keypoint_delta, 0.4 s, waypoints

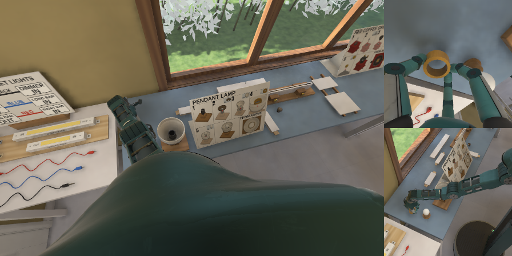R -334 782 425, 7 98 -17, 34 -18 -92, 36, tips 0 -57 153, 9 5 153, -10 6 153. Base. Camera 1632, 0 89 46, 100 0 0

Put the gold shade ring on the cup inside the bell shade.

R500423500506498486495504513t500512499i494496497m507496497 B500500500
